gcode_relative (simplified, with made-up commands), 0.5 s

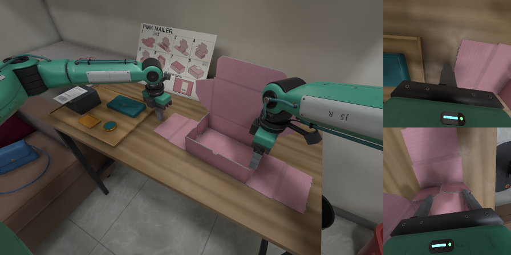R 610 -168 90, -2 0 -100, -100 5 2, 78. L 648 252 22, 0 -1 -100, -4 -100 1, 0. Base. Camera 229 -169 523, 61 38 -70, 53 -85 0

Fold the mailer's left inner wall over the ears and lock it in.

T1 G91 G1 X0.0 Y0.0 Z0.0 A0.0 B0.0 C0.0 S77.8
T2 G91 G1 X0.1 Y1.1 Z-10.0
